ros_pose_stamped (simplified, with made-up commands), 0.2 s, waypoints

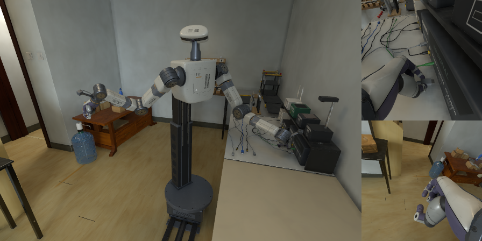R -191 -692 288, 4 -33 -94, -99 -13 0, 11, tips 17 28 106, 17 66 108, 7 43 74, -10 40 66, -21 39 59. L 600 395 42, 35 34 -87, 70 -71 0, 3, tips 12 -35 124, 15 -61 126, 6 -45 63, -10 -43 56, -22 -42 51. Base. Camera 1029 -828 719, -75 54 -39, 59 81 -1
right_pose: {position: {x: -0.1905, y: -0.6921, z: 0.2881}, orientation: {x: 0.741, y: -0.650, z: 0.127, w: 0.111}}
right_gripper: {position: 0.0113}
right_thumb: {thumb_x: 0.0173, thumb_y: 0.0281, thumb_z: 0.1062}
right_index: {index_x: 0.0173, index_y: 0.0656, index_z: 0.1081}
right_middle: {middle_x: 0.0066, middle_y: 0.0432, middle_z: 0.0739}
right_ring: {ring_x: -0.0103, ring_y: 0.0404, ring_z: 0.0660}
right_little: {little_x: -0.0212, little_y: 0.0393, little_z: 0.0592}
left_pose: {position: {x: 0.5996, y: 0.3951, z: 0.0420}, orientation: {x: -0.895, y: -0.369, z: -0.233, w: 0.096}}
left_gripper: {position: 0.0027}
left_thumb: {thumb_x: 0.0118, thumb_y: -0.0352, thumb_z: 0.1240}
left_index: {index_x: 0.0154, index_y: -0.0605, index_z: 0.1258}
left_middle: {middle_x: 0.0065, middle_y: -0.0453, middle_z: 0.0629}
left_ring: {ring_x: -0.0099, ring_y: -0.0429, ring_z: 0.0562}
left_little: {little_x: -0.0218, little_y: -0.0417, little_z: 0.0511}
base: {forward: 0.0000, left: 0.0000, turn_left: 0.000}

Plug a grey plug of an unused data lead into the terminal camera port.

right_pose: {position: {x: -0.1904, y: -0.6924, z: 0.2875}, orientation: {x: 0.740, y: -0.651, z: 0.127, w: 0.111}}
right_gripper: {position: 0.0116}
right_thumb: {thumb_x: 0.0174, thumb_y: 0.0277, thumb_z: 0.1062}
right_index: {index_x: 0.0176, index_y: 0.0661, index_z: 0.1083}
right_middle: {middle_x: 0.0066, middle_y: 0.0433, middle_z: 0.0730}
right_ring: {ring_x: -0.0103, ring_y: 0.0405, ring_z: 0.0656}
right_little: {little_x: -0.0209, little_y: 0.0393, little_z: 0.0591}
left_pose: {position: {x: 0.6062, y: 0.3997, z: 0.0410}, orientation: {x: -0.895, y: -0.368, z: -0.233, w: 0.095}}
left_gripper: {position: 0.0000}
left_thumb: {thumb_x: 0.0176, thumb_y: -0.0589, thumb_z: 0.1153}
left_index: {index_x: 0.0204, index_y: -0.0364, index_z: 0.1158}
left_middle: {middle_x: 0.0065, middle_y: -0.0454, middle_z: 0.0629}
left_ring: {ring_x: -0.0100, ring_y: -0.0432, ring_z: 0.0561}
left_little: {little_x: -0.0213, little_y: -0.0410, little_z: 0.0516}
